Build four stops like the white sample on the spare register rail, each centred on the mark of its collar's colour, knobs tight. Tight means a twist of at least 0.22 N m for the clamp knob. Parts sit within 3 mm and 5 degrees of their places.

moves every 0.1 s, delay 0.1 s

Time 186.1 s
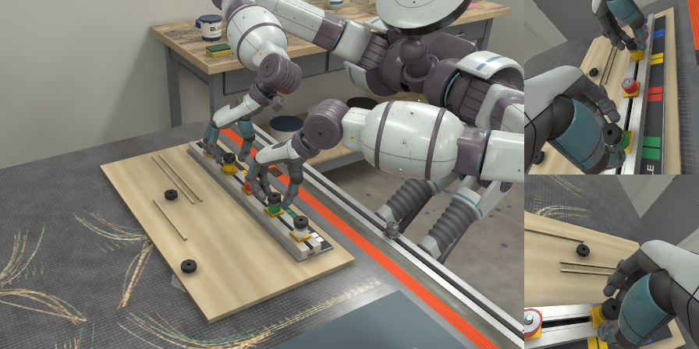C531 R479679571497600502401497487038t521529653i534587655m509588654e479601683 L508677524498600501594502466038t521471653i534413655m509412654e637621465

R500499501498453500500 L500499501499465502500e498505499
R501499501498454499500m500499500 L501500500499463501500e489515498
R499500502498456499500e506521548 L500500501499461501500
R498501502498459498500 L499500501499458501500
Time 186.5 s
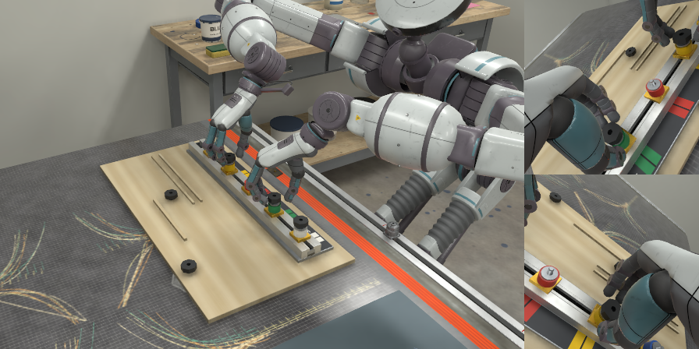C531 R480678571497600500425498434038t521529653i534587655m509587654e479607700 L509677524497600500599503511038t521471653i534413655m509413654e635623464

R498500501498462498500 L498499502499456501500
R498501501499464498500 L499500502499454500500
R498500500499465499500 L498500502498453500500e444483517
R498500500499466499500e496525506 L498500501498452499500e442481521
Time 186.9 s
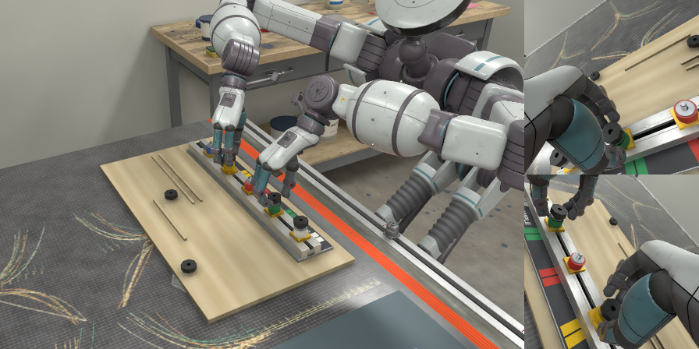C531 R480678571498600498470498405038t521529653i534587655m509587654e481615712 L508677524497600499573503568038t521471653i534413655m509413654e621620467

R498500501499467498500 L498499501498452499500
R498501500500466498500 L498499501498453499500e449474527
R499501499500464498500 L498500501498453499500e454455535
R500500499500462498500 L498498500498453499500e460451538
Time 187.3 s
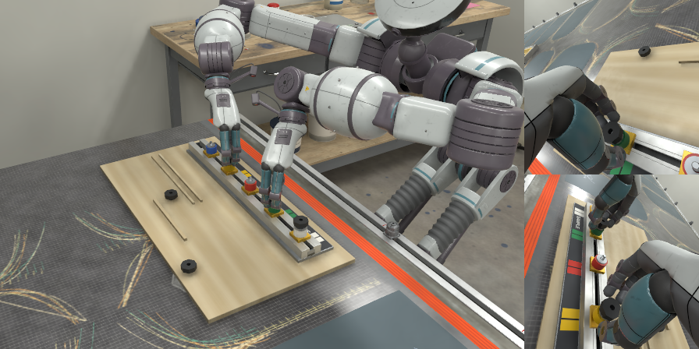C531 R479679571500600498519498402037t521529653i534587655m509587654e479624712 L508677525499600498514502599038t521471653i534413655m509413654e600613476

R499500500500461499500t500503500i500497500m500497500 L498498500498455499500t500497500i500504500m500503500e466459536
R499500499500460499500t500505500i500495500m500496500 L498499499499457499500t500495500i500506500m500505500e471468533
R500500499501464498500t500505500i500495500m500496500 L498499498499462500500t500495500i500506500m500505500e478476527
R500501498501472498500t500504500i500495500m500496500 L499500498499472500500t500496500i500506500m500505500e485481521
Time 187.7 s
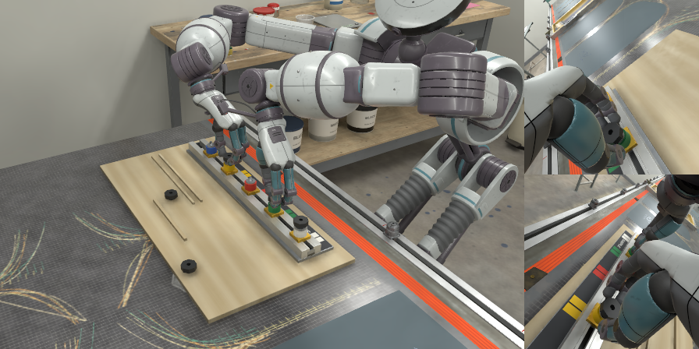C531 R479678571502600497569496427031t521532653i534583655m509584654e474631701 L508677525502600497453503588030t521467653i534417655m509416654e586596490

R501500499501483499500t500504500i500495500m500496500 L500499499499483500500t500496500i500500499m499500500e491486515
R501499500501492500500t500499500i499500500m500496500 L500498500499492500500t500498499i500502499m500501499
Ri500501500m500499500 Lt501491498i499505499m500504499
Rt500507498i500496499m500498499 Lt502486496i499509498m500508497
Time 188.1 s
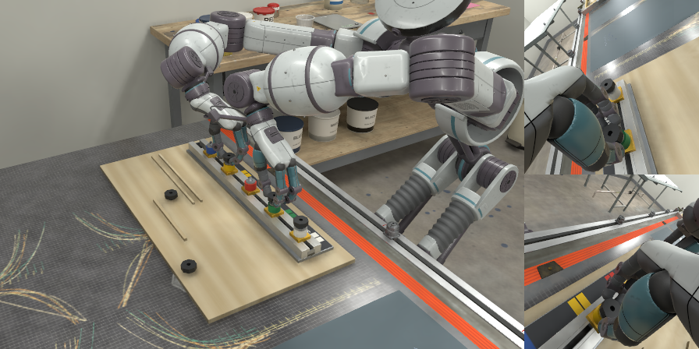C531 R479679571503600498583496444027t522533654i533581655m509580655e472633693 L507677524502600497435504576027t521465653i534419654m509418654e582591496

Rt501514497i500492498m500496498 Lt502484495i499510497m499508497
R500500500500506499500t500510498i499495499m500498499 L500500501500505500500t502483495i499510497m499508497
R501499500500516500500t501510498i499495499m500497499 L500500501500516500500t502484496
R501499500500528500500t501511497i499494498m500495498 L501499501500529500500e515494493
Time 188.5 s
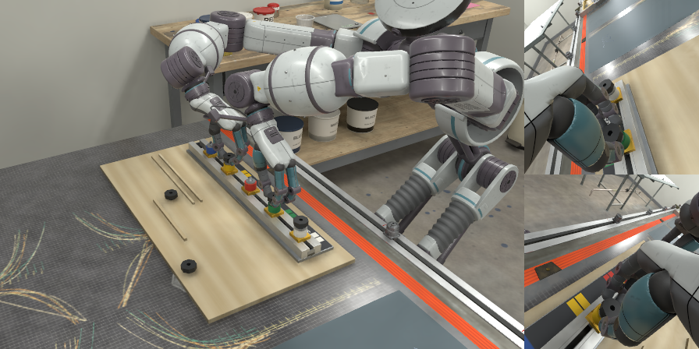C531 R479679571504600498579496439024t521535653i534580655m509580654e473633693 L507677524502600497439504579023t521464652i534421654m508420654e582591496

R501500501500538500500t501512497i499493498m500494498 L501499500500541500500
R502500501500543500500t502515497i498492498m500493498 L501499500500547500500
R502499500499542500500t502516496i498491498m500492497e512481532 L501500501501549501500e539513470
R502499499499539501500 L501500501501549501500e543527463
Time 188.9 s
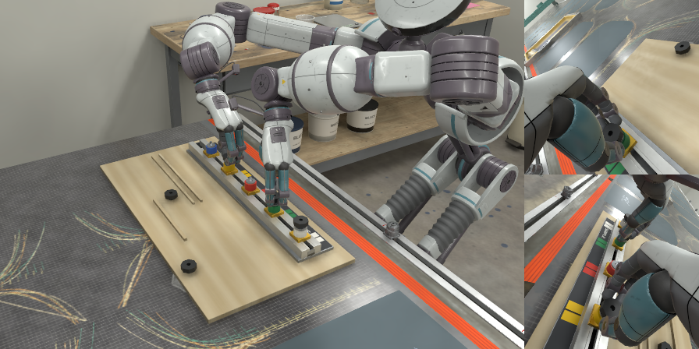C531 R479679571502600499536498407023t521536653i534580655m509579654e476629705 L507677525501600496493504600023t522464653i535421654m508420654e590589491

R502500499499536501500t503517495 L502500500501549501500e547539460
R502500499499534501500 L502500499501548501500e551547460
R501500499499534500500e504487503 L502500499501547502500
R501500499499534501500e498505498 L501500499501547502500
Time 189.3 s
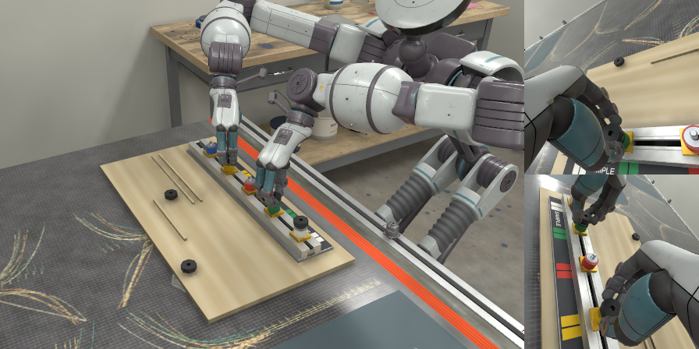C531 R479679571501600498479498402023t521536653i534579655m509579654e480619712 L507677525499600496565504576023t522464653i535421654m508420654e614607473

R501500500499535501500e493520492 L501500500501546501500
R500500499499538501500e490521483 L501500499502544501500
R500500499500541501500 L501500499502542501500
R501499498501544501500 L502500499502540501500
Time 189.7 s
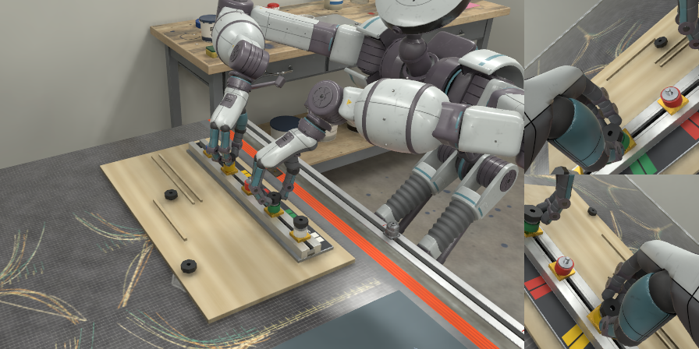C531 R479679571499600498432498427023t521536653i534579655m509579654e477625706 L508677525498600497598503522023t521464653i535421654m508420654e631614467

R501499498501546501500e491484453 L501499499502538501500
R501500498501547501500e493480445 L501500499502536501500e513515496
R501500499501548501500e496476441 L500499499502534501500
R500500498502548501500e499476438 L500499499502534500500
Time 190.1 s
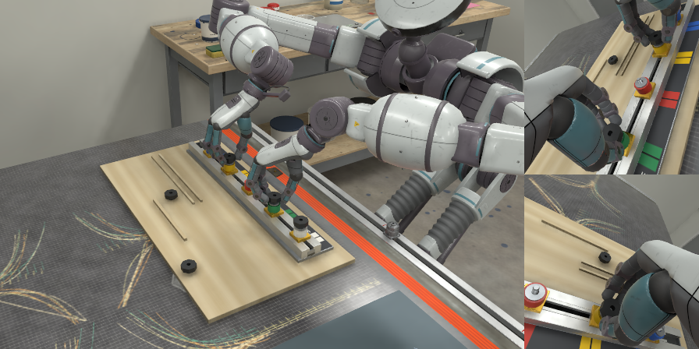C531 R479679571498600499401498485023t521536653i534579655m509579654e474618687 L508677524497600499595503469023t521464653i535421654m508420654e637620465

R501500498502547501500e506465439 L500500499502534500500
R501500498502547501500e512457443 L500500499501535500500
R501500498502547500500t505516496e518452446 L500499499501537500500
R500500499502546500500e520458450 L499499499500540499500
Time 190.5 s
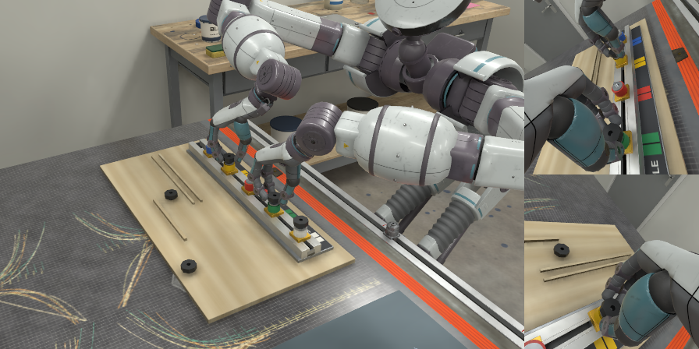C531 R479679571497600501410497543023t521536653i534579655m509579654e476607670 L508677524497600502573503431023t521464653i535421654m508420654e634625464

R500500499502544500500e518468458 L499500499500540499500
R500500499502541500500e516477465 L499500500500539499500
R500499499501527500500t501508498i499495499m500496499e513482476 L499499500500527499500t500492498i499505499m500503499
R500499499501508500500t499500500i500499500m500500501 L499499500500507499500t500499500i500499500m500501500
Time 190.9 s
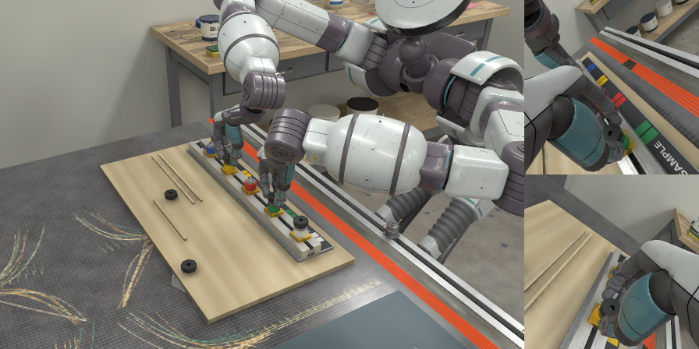C531 R479679571498600503450496587023t522536653i534580655m509579654e483593653 L508677524498600503525504403023t521464653i535421654m508420654e620631466

R500499500500489499500t500499500i500501500m500501500e503493504 L500499499500487500500t500501500m500499500
R501500500500474499500 L501499500500474500500
R502500501500463500500t501500500i500501500m500501500 L502499500500465500500t500501500i500499500m500499500
R501500501500456500500t500499500i500501500m500501500e497495536 L501500501499461500500m500499500e535485496
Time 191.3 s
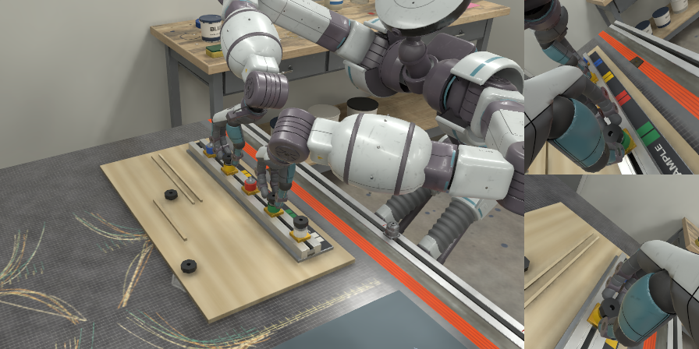C531 R479679570498600504433496574027t522534653i534582655m509581654e485590653 L508676524499600503545503411027t521466653i535420655m508418654e622630465

R501500501499452500500t500495500i500505500m500505500e494503544 L501500501500460500500t500504500i500495500m500495500
R501500501499452500500t499494500i499506500m500506500e486522553 L501499501500462501500t501505500i499493500m500494500
R500501502499452500500t499496500i500504499e482540560 L501500500500464501500i499495500m501496500
R499501502499453500500t500499500i500501499m500502500 L500500501500465501500t500502500i499499500m501500500
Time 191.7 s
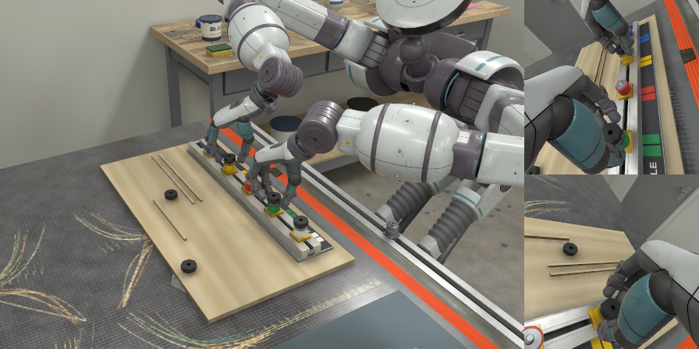C531 R480678571497600503401497515037t521529653i534587655m509586654e482592670 L508677524498600502585502448037t521470653i534413655m508413654e634623465

R499500502498453499500 L500501501499466501500e507491501
R500499501498453499500t500501500 L501499501499466501500e498506499
R500500502498454499500 L501499501499464501500e489516498
R499501501498456499500 L500501501499461501500
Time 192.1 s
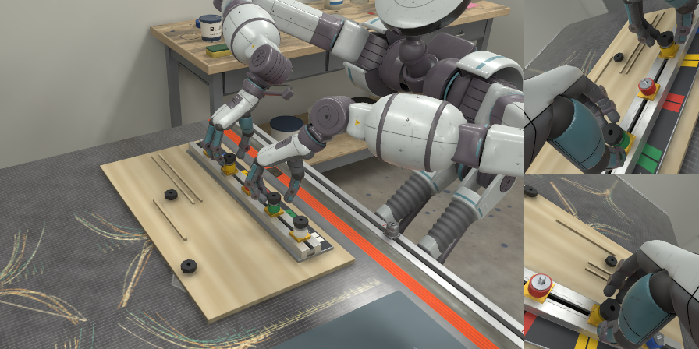C531 R480678571497600500419498442037t521529653i534587654m509587654e480606699 L509676524497600500600503502037t521471653i534414655m509413654e635623465

R498501501498459499500e505520540 L498501501499458501500
R497500501499462499500 L498500502499456500500
R498500501499464498500 L499500501498454500500
R499501501499465498500 L499500501498453500500e447482516
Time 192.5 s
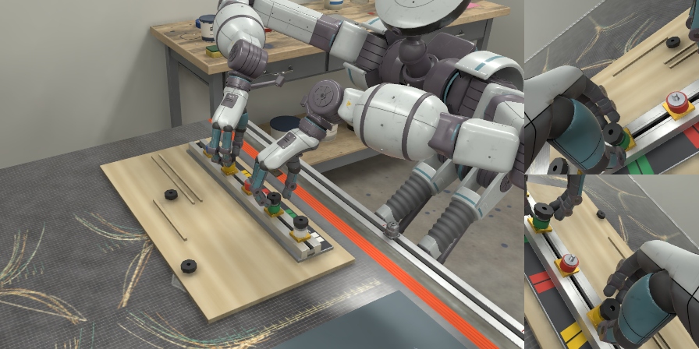C531 R480679571497600499457498410037t521529653i534587654m509587654e481611709 L508677524497600499584503553037t521471653i534414655m509414654e626620466

R498501500499466498500e496526508 L498500501498453499500
R498500500499467498500 L498499501498452499500
R498501500499466498500 L498500502498452499500e446478527
R499501500500464498500 L498500501498453499500e452461534
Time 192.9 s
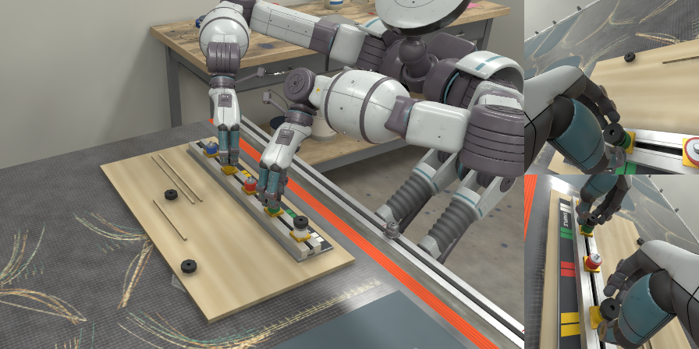C531 R479679571499600497506497400037t521529653i534587654m509587654e480621712 L508677525498600498532503595037t521471653i534414655m509414654e605615473

R499500500501463498500 L499498500498454499500e460453537
R500499499500462498500t500503500i500498500m500498500 L499498500499455499500t500497500i500503500m500502500e465461536
R500500499500460498500t500505500i500496500m500495500 L499499499499456499500t500495500i500505500m500504500e470467534
R500501498501463498500 L499499498499461498500t500495500i500505500m500504500e476476528
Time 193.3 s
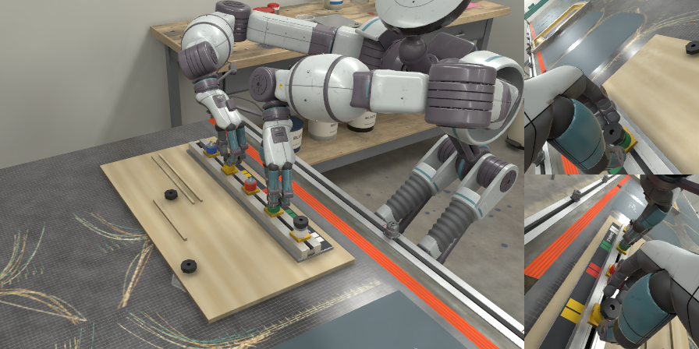C531 R479679571502600497563496422033t522532653i534585654m509585654e475630702 L508677525500600497460503592033t521469653i534416655m509416654e586597489

R500500498501471499500t500504500i500496500m500495500e492512468 L499499499499471499500t500496500i500505500m500505500e483485520
R501500499502482499500t500504500i500496500m500495500 L500500499499482499500t500499500i500503500m500504500e490492512
R501500500502492499500t499500500i500496500m500501500 L500499500500491500500t500501500i500500499m500505500
Rt500501500i499500500m500499500 L500499500500497500500m500505500
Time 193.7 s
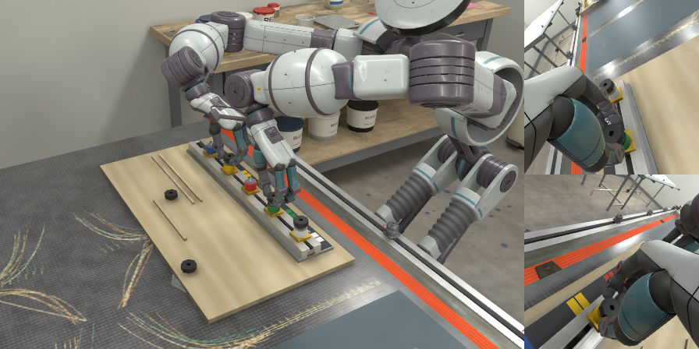C531 R479679571503600498582496443026t522534653i534582655m509581655e473633693 L507677525502600497435504576027t521467653i534419655m509420654e582592495

Rt500509497i499498499m500496498 Lt501499500i500501500m500499500
Rt501513497i499496499m500493498 Lt501493499i500504500m500501499
R500500500500500500500m500494498 Lt501489498i499505500m500502499
Ri500495499 Lt501490498i499505499m500504499
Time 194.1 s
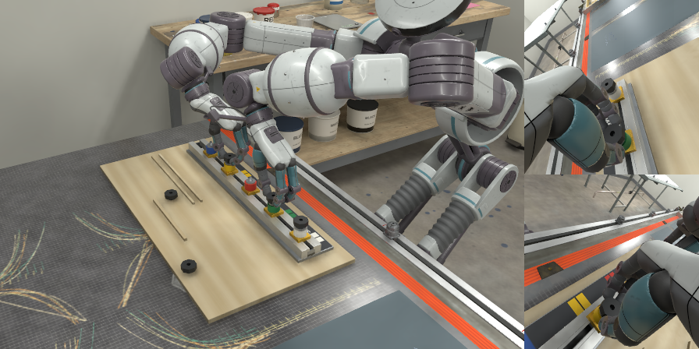C531 R479679571504600499583496444024t522536653i533581654m509581654e472633692 L507676525502600497435504576026t521466653i534420655m509421654e582592495

Rm500493498 L500501500t501489497i499506498m499505498
Lt501488497i499507498
hold
Lt502488497m500505498
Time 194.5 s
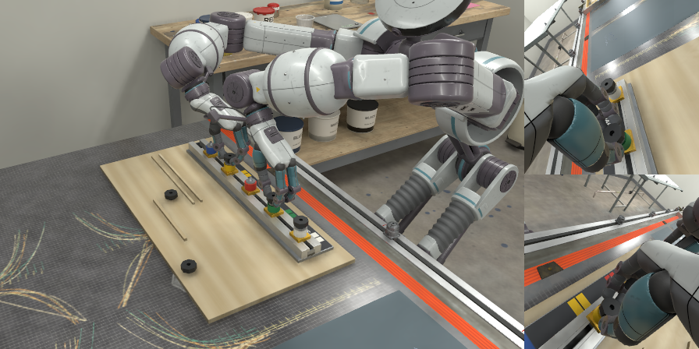C531 R479679571503600499583496444024t522536653i534581654m509581655e472633692 L507677525502600497435504576024t520465653i534420655m509422654e582592495

hold
L500501500500501500500
R500500500500509500500 L500501500500510500500
R500500501500521500500 L500500499500521500500t502487497i499508498e510495496
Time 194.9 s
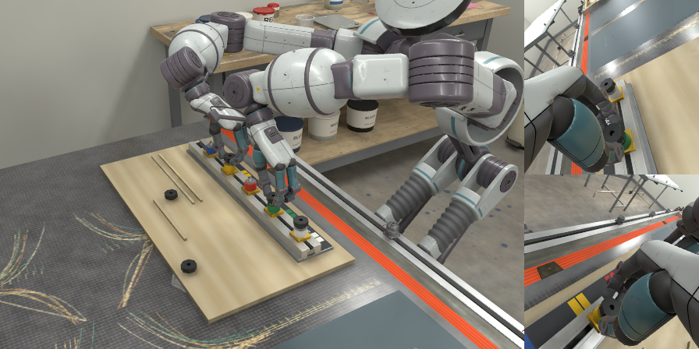C531 R479679571503600499582496443024t522536653i534581654m509581655e472633692 L507677525502600497436504577024t521465653i534420655m509422654e582592495

R500500502500533500500t500512497e508491533 L501501499500534500500t501486496m500505498
R500500502500541500500t501514496i499494498m499492497 L502501499500544500500t501484496i499509497m500506498e528496484
R500500501499543500500t502515496 L502500499500549500500
R501500501499541501500t503516496i498493499m499491497 L502501499501549501500e541515469
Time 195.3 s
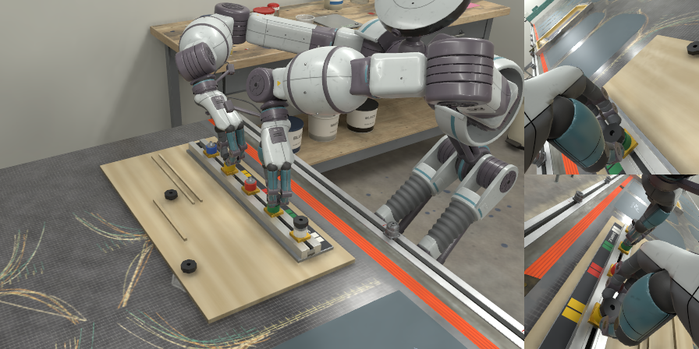C531 R479679571502600499545498411023t521537653i534581654m509580654e475630703 L508677524501600496483504598023t521465653i534420654m509422654e589591491

R501500501499538501500m500491497 L501501499501548501500e545532462
R501499500499535501500i498492498 L501501499501548501500e549549457
R500500500499534500500 L501501498501548501500e552549462
R501500500499534501500e503492504 L501501498501547501500
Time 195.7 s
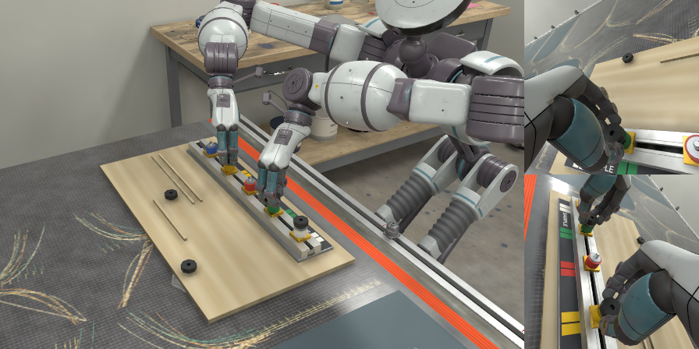C531 R479679572501600498487498401023t521537653i534581654m509580654e480619713 L508677524499600496557503582023t521465653i534420654m509423654e611606474

R501500501499534501500e497510497 L501500499501546502500
R500500501500536501500e492518490 L501500499501545502500
R500500500500539501500 L500501498501544501500
R501500498500542501500 L500501498502542501500
